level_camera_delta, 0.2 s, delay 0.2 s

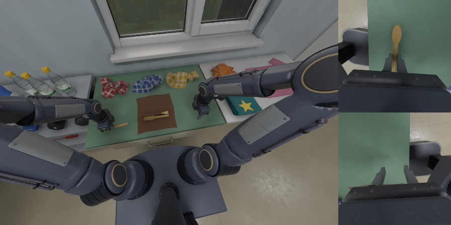R 169 582 327, 0 100 0, 17 0 -98, 50. L -339 629 258, 0 100 0, -27 0 96, 12. Base. Head -10 60. Camera 1432, 0 87 50, 100 0 0

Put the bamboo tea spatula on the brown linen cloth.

R500500500 L535488515500502500497 B500500500
